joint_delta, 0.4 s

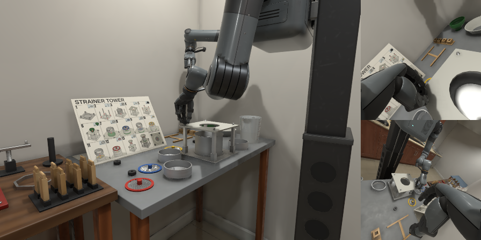R joints 67 58 -53 62 118 -102 -96, 599 -301 404, 0 0 -100, -47 88 0, 63, tips 17 7 124, 27 86 125, 6 86 125, -13 40 67. L joints 1 18 -52 110 -9 -67 37, 429 0 165, -1 2 -100, -93 37 2, 22, tips 18 -27 123, 25 -65 124, 6 -67 125, -14 -43 56. Torso joints 853. Base. Camera -131 775 312, 60 -79 -15, -80 -60 0

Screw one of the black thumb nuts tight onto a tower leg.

R500500500500500500500499t500500500i500500500m500500500r500500500 L500500500503501497499485t500493498i500504499m500506497r500500500 B500500500
